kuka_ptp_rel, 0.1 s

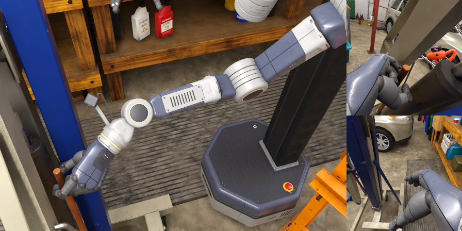R joints -56 80 75 114 -36 -97 -16, 511 -78 1152, 12 63 -76, 97 -25 -5, 96, tips 15 -12 123, 21 106 124, 4 106 125, -13 107 122, -28 104 102. L joints -10 48 25 46 113 30 -67, 793 301 997, 84 -11 -53, -24 -96 -17, 7, tips 17 -32 107, 18 -65 108, 6 -43 69, -10 -41 62, -22 -40 56. Torso joints 647. Camera 638 698 1658, -18 -60 -78, -96 28 0

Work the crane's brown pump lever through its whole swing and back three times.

L: PTP_REL {A1 -0.09, A2 -0.18, A3 0.06, A4 0.37, A5 0.28, A6 0.06, A7 -0.31}
L: GRIP(21.4)
L: SET_thumb({thumb_x 1.2, thumb_y -1.3, thumb_z 0.7})
L: SET_index({index_x 0.4, index_y -1.4, index_z 0.2})
L: SET_middle({middle_x -0.1, middle_y 0.3, middle_z 1.4})
L: SET_ring({ring_x 0.1, ring_y 0.5, ring_z 1.3})
L: SET_little({little_x 0.4, little_y -0.3, little_z 2.4})
